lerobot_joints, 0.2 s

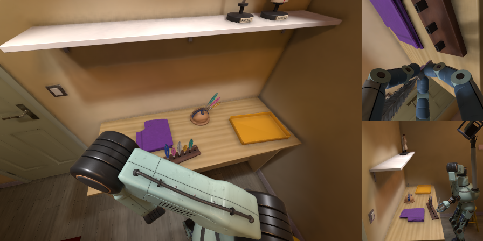R joints -52 60 131 45 -73 -111, 372 260 92, 86 6 -51, -31 85 -43, 8, tips 0 -13 146, 9 5 146, -11 7 146. Torso joints 304. Base. Camera 42 179 834, 60 -26 -76, -40 -92 0
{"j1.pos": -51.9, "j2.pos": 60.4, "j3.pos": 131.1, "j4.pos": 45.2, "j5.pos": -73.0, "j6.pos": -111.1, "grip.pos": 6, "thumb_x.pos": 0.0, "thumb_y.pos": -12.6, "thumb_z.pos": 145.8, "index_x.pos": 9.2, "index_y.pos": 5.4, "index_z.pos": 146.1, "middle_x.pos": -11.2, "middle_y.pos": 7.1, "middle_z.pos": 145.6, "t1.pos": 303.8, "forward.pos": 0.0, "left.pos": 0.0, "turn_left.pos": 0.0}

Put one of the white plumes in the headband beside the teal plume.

{"j1.pos": -52.2, "j2.pos": 60.1, "j3.pos": 131.4, "j4.pos": 45.6, "j5.pos": -73.0, "j6.pos": -111.1, "grip.pos": 0, "thumb_x.pos": 0.0, "thumb_y.pos": -2.9, "thumb_z.pos": 140.9, "index_x.pos": -0.4, "index_y.pos": -0.2, "index_z.pos": 140.5, "middle_x.pos": -0.2, "middle_y.pos": -3.9, "middle_z.pos": 138.6, "t1.pos": 303.8, "forward.pos": -0.2, "left.pos": 0.1, "turn_left.pos": 0.0}
